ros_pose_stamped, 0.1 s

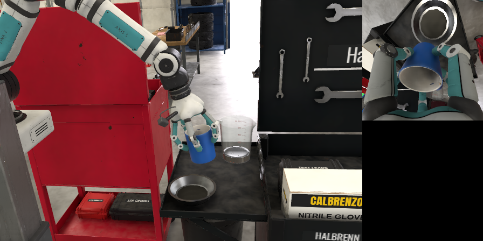R 82 -619 1145, 1 -31 -95, 100 3 1, 71, tips 0 -43 146, 42 -13 146, 26 36 146, -25 35 146, -41 -13 146. Camera -818 -723 1581, 91 16 -38, 15 -99 -6
pose: {position: {x: 0.0818, y: -0.6187, z: 1.1449}, orientation: {x: 0.690, y: 0.707, z: -0.106, w: 0.114}}
gripper: {position: 0.0709}
thumb: {thumb_x: 0.0000, thumb_y: -0.0433, thumb_z: 0.1458}
index: {index_x: 0.0424, index_y: -0.0134, index_z: 0.1460}
middle: {middle_x: 0.0257, middle_y: 0.0355, middle_z: 0.1459}
ring: {ring_x: -0.0254, ring_y: 0.0349, ring_z: 0.1458}
little: {little_x: -0.0413, little_y: -0.0134, little_z: 0.1458}

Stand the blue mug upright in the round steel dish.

pose: {position: {x: 0.0512, y: -0.5996, z: 1.1136}, orientation: {x: 0.717, y: 0.690, z: -0.070, w: 0.072}}
gripper: {position: 0.0560}
thumb: {thumb_x: 0.0000, thumb_y: -0.0230, thumb_z: 0.1386}
index: {index_x: 0.0111, index_y: -0.0038, index_z: 0.1326}
middle: {middle_x: 0.0046, middle_y: 0.0109, middle_z: 0.1321}
ring: {ring_x: -0.0061, ring_y: 0.0105, ring_z: 0.1330}
little: {little_x: -0.0125, little_y: -0.0038, little_z: 0.1337}
